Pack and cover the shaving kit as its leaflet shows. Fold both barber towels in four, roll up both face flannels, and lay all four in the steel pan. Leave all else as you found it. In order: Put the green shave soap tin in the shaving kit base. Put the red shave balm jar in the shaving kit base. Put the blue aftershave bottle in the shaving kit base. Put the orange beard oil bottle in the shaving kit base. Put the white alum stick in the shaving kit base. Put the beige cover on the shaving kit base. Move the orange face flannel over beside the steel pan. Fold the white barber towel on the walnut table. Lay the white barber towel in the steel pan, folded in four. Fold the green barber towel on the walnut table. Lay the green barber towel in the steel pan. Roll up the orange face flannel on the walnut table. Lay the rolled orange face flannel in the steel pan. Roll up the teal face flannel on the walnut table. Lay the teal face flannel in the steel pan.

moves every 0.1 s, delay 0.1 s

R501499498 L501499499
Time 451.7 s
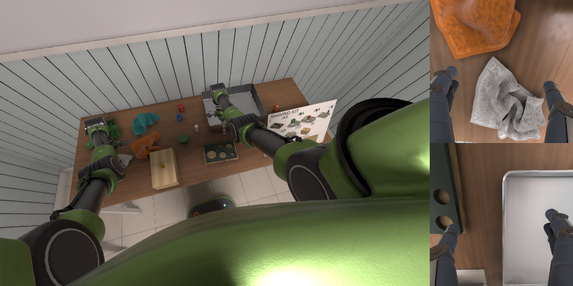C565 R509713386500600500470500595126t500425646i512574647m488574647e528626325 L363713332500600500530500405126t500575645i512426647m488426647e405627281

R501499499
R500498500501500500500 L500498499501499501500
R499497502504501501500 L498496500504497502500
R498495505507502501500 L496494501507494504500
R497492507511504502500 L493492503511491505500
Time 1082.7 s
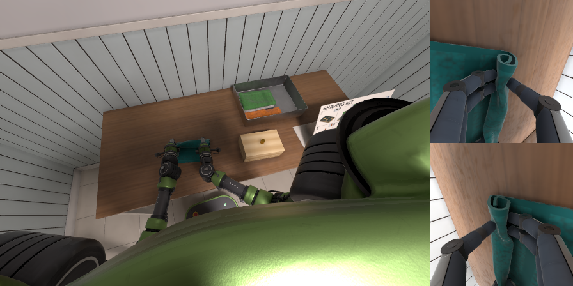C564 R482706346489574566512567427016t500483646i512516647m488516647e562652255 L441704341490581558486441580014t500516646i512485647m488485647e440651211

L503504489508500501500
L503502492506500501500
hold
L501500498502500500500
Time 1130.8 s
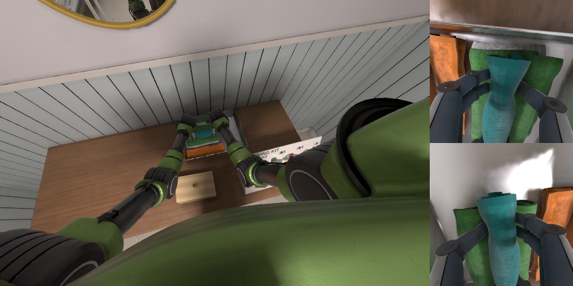C564 R498723378502599490522490403030t500476646i512523647m488523647e535648289 L461723370503599490477510597029t500523646i512478647m488478646e450640277

R499500500 L499499500
Lt500503500i500498500m500498500
Lt500503500
hold
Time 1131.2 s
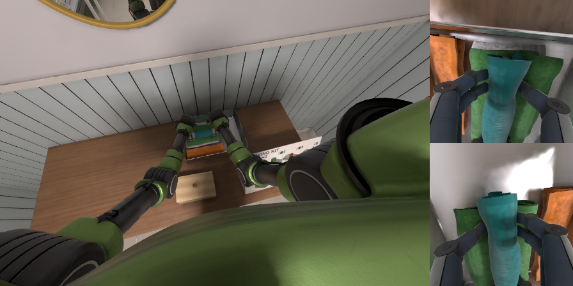C564 R498723379502599490522490403033t500474646i512524647m488525647e535648290 L461723370503599490477510597035t500527645i512475647m488475646e450640277

hold
Rt500497499i500503499m500502499 Lt500503501i500498500m500498500
Lt500503501
R499499500t500498500 Lt500503501
Ri500501500 L499500499
Rt500498500i500502500m500503500 Lt500504500i500497500m500497500
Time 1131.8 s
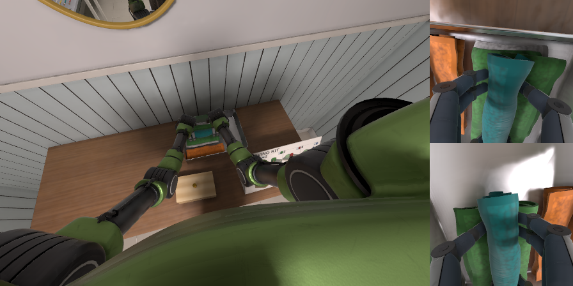C564 R498723379502599490522490403037t500472645i512527646m488526646e535648290 L461723370503599490477510597039t500529646i512473647m488473647e450640277

R500499499 L499499500
Rt500498500i500502500
hold
R500499499t500497500i500503500m500503500 Lt500504500i500497500m500498500
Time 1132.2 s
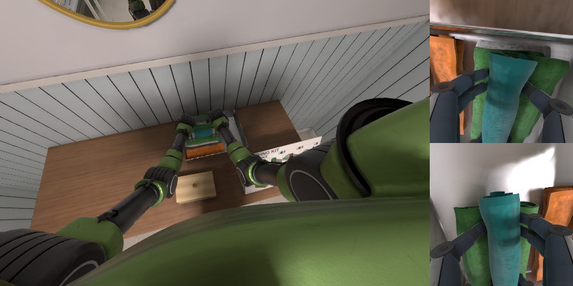C564 R498723379502599490522490403042t500470645i512529646m488529646e535648290 L461723371503599490477510597045t500532646i512471647m488471647e450640277

Lm500498500
Lt500503499i500498500
hold
R500498499t500497500i500503500m500503500 Lt500503500i500498500m500497500
L500498499t500503500
Li500498500
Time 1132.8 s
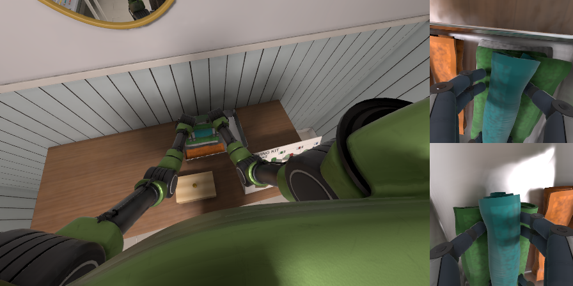C564 R498723379502599490522490403047t500468645i512532646m488532646e535648290 L461723371503599490477510597050t500535645i512468647m488469647e450639277

R500499499
Rt500497500i500503500m500503500 Lt500503500i500497500m500497500
hold
hold
hold
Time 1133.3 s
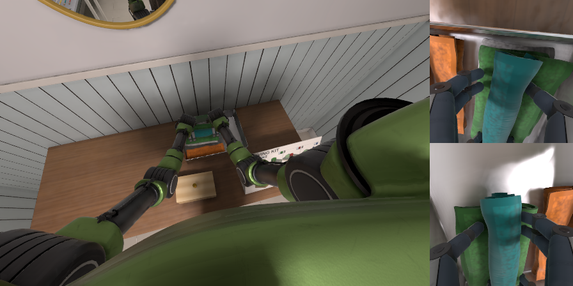C564 R498723379502599490522490403055t500463645i512536646m488536646e535648290 L461723371503599490477510597057t500539645i512465647m488464646e450640277

R500498499t500497500i500503500m500503500 L500498499t500504500i500496500m500497500
R500496499 L500496499
R500495499t500495500i500505500m500505500 L500495499t500507500i500494500m500495500
R500494499 L500494499t500504501i500496500m500496500
R499494499t500494500i500506500m500505500 L500494499t500503500i500495500m500494500
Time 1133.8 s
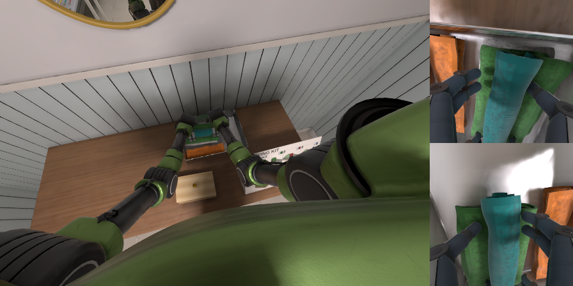C564 R498722379502599490522490403062t500460645i512539646m488539646e535648290 L461722371502599490477510597066t500544645i512460647m488461647e450640277

R499494499 L500494499t500501500
R500491499m500503500 L499492498i500497500
R500487498 L499487498
R500483498m500502500 L500483498m500499500
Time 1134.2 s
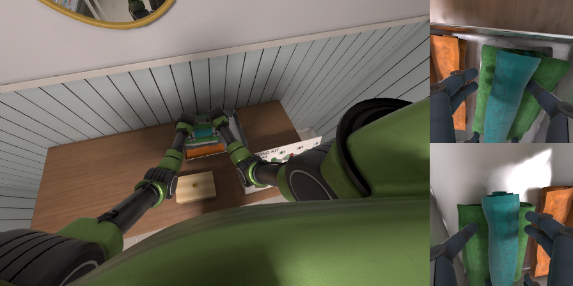C564 R498720379502599490522490403071t500455645i512544646m488543646e535648289 L461720371502599490477510597072t500545645i512457647m488456647e450640276

R500481498 L500480498i500499500m500499500
R500479498t500499500i500501500 L500479498t500501500i500499500
R500479498 L500479498m500499500
R500482498 L500483498
